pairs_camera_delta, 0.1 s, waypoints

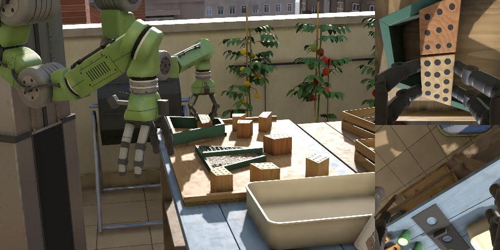R -86 74 1173, 3 96 27, 42 -26 87, 126, tips 18 -74 147, 18 74 147, -18 74 147, -18 -74 147. L 62 -33 2092, 3 96 27, -99 6 -11, 35, tips 18 25 146, 18 -26 146, -18 -26 146, -18 25 146. Base. Camera 613, -3 -96 -27

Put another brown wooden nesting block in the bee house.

R: position x=+0 y=+0 z=+0 rotation rx=+0.0 ry=+0.0 rz=-0.1 | L: position x=+1 y=+0 z=+0 rotation rx=-0.4 ry=+0.5 rz=+0.3 grip=-14 thumb thumb_x=+0 thumb_y=-17 thumb_z=-6 index index_x=+0 index_y=+25 index_z=-9 middle middle_x=+0 middle_y=+25 middle_z=-9 ring ring_x=+0 ring_y=-24 ring_z=-8 | base forward=+0 left=+0 turn_left=+0.0
